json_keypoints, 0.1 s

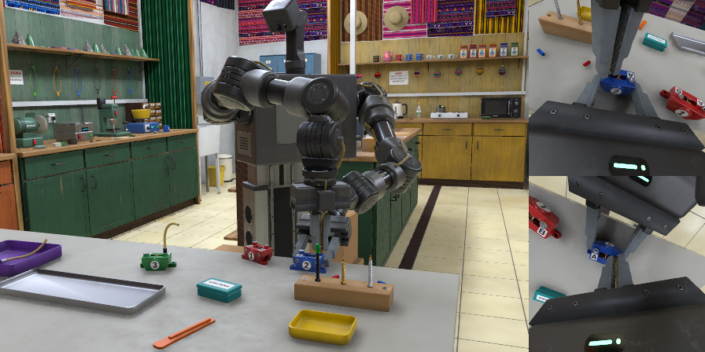R 666 -258 53, 0 0 -100, 19 98 0, 7. L 647 -266 18, 64 -66 -40, -72 -69 0, 54. Camera 1556 -756 347, -91 39 -15, 40 92 -2
{"right": {"points": [665.4, -258.0, 172.6, 663.1, -271.5, 52.7, 668.2, -245.1, 52.6]}, "left": {"points": [570.3, -187.1, 66.0, 619.7, -292.2, 18.1, 673.4, -240.7, 18.1]}}

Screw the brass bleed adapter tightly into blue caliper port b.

{"right": {"points": [665.7, -258.1, 171.4, 661.9, -278.5, 51.5, 669.8, -238.4, 51.4]}, "left": {"points": [570.3, -187.3, 65.8, 623.4, -288.9, 17.9, 669.8, -244.2, 17.9]}}
